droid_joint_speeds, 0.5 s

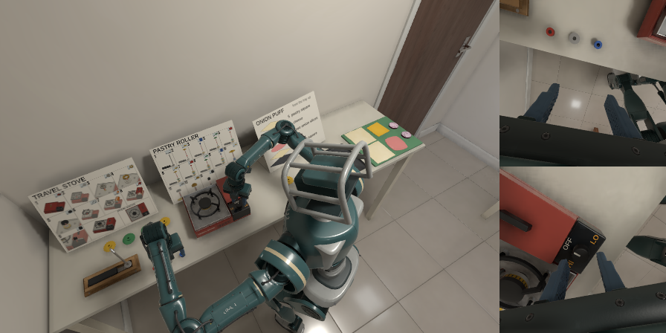R joints 104 9 -90 98 -76 90 -19, 378 41 126, 1 0 -100, -95 -31 -1, 42. L joints 103 76 -84 105 98 -107 7, 401 397 162, 1 0 -100, -40 -92 -1, 69. Torso joints 358. Base. Camera -83 479 1101, 43 -49 -76, -79 -61 -5

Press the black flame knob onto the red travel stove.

[0.19, -0.01, 0.20, 0.06, 0.23, 0.16, 0.14, 0.29, 0.00, 0.00, 0.00, 0.00, 0.00, 0.00, 0.00, 0.37, 0.000, 0.000, 0.000, 0.000]
